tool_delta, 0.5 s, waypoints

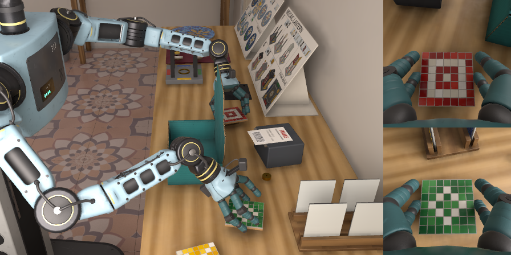R 138 724 774, 70 70 -13, -19 0 -98, 81, tips 19 -49 131, 19 48 131, -19 52 130, -19 -51 130. L 132 723 1245, 19 74 -64, -96 -1 -29, 80, tips 19 48 132, 19 -48 131, -19 -51 131, -19 51 130. Base. Camera 766, 0 53 85, 100 1 0

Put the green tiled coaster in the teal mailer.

R508516437505500495501t500500501i500500501m500492501r500508501 L506526458511500488501t500501500i500500500m500510501r500491501
